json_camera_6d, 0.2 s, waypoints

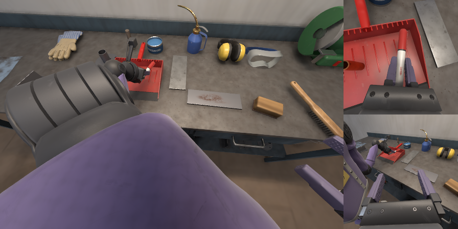R 226 65 170, -53 -70 49, 85 -48 22, 68. L -120 -192 517, 32 -31 89, 90 38 -19, 16. Camera 440, 0 -45 -89
{"right": {"position": [0.226, 0.065, 0.170], "rotation": [-0.078, -0.529, -0.845, 0.847, -0.482, 0.223], "gripper": 0.068}, "left": {"position": [-0.120, -0.192, 0.517], "rotation": [0.284, -0.870, -0.404, 0.902, 0.385, -0.194], "gripper": 0.016}}

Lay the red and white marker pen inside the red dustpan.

{"right": {"position": [0.226, 0.065, 0.170], "rotation": [-0.079, -0.528, -0.846, 0.847, -0.482, 0.222], "gripper": 0.068}, "left": {"position": [-0.120, -0.192, 0.518], "rotation": [0.284, -0.870, -0.404, 0.902, 0.385, -0.195], "gripper": 0.000}}
